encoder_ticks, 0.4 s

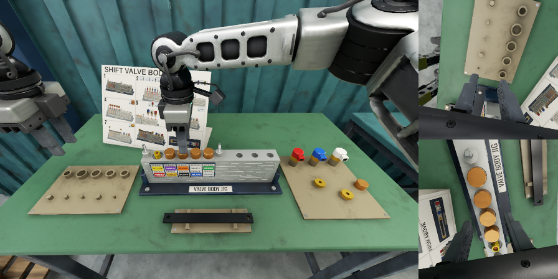R joints 109 9 -104 82 -69 82 -14, 451 10 165, 0 0 -100, -99 12 0, 47. L joints 119 56 -110 102 -74 91 -54, 437 275 200, 1 0 -100, 99 -12 1, 30. Torso joints 437. Base. Head -8 40. Camera 124 -11 440, 76 -10 -64, -13 -99 0
3293,2155,863,2982,1261,2985,1890,47,3407,2684,799,3206,1211,3088,1435,30,437,0,0,2048,1960,2502

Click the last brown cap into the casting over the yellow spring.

3322,2357,852,3164,1241,2993,1869,47,3407,2684,799,3206,1211,3088,1435,30,437,0,0,2048,1960,2502
